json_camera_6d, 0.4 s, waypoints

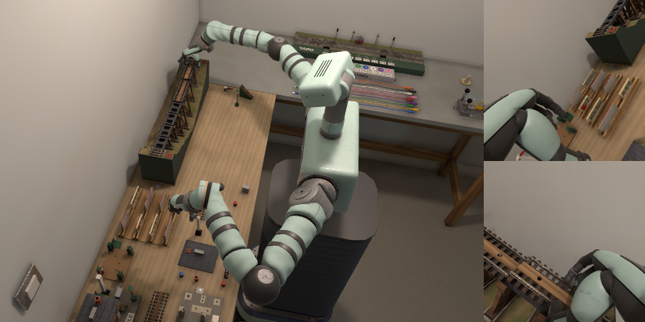R -228 -399 1908, -10 82 56, -99 -16 5, 20, tips 14 16 91, 14 60 92, 6 38 53. L -187 165 1366, -7 65 76, 90 36 -23, 39, tips 13 -4 104, 13 -74 105, 5 -36 62. Base. Camera 1394, 7 -64 -76
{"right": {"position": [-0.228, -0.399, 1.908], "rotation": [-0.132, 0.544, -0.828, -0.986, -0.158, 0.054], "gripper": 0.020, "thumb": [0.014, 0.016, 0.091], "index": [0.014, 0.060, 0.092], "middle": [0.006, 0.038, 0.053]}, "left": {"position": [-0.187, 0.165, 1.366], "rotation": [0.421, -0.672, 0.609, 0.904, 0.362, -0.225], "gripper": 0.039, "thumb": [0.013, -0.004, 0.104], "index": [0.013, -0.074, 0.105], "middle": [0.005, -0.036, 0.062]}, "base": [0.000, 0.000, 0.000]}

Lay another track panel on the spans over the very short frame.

{"right": {"position": [-0.228, -0.392, 1.915], "rotation": [-0.133, 0.545, -0.828, -0.986, -0.158, 0.054], "gripper": 0.004, "thumb": [0.015, 0.034, 0.085], "index": [0.017, 0.043, 0.084], "middle": [0.006, 0.038, 0.053]}, "left": {"position": [-0.187, 0.165, 1.366], "rotation": [0.421, -0.673, 0.608, 0.904, 0.363, -0.225], "gripper": 0.039, "thumb": [0.013, -0.003, 0.104], "index": [0.013, -0.074, 0.105], "middle": [0.005, -0.036, 0.062]}, "base": [0.000, 0.000, 0.000]}
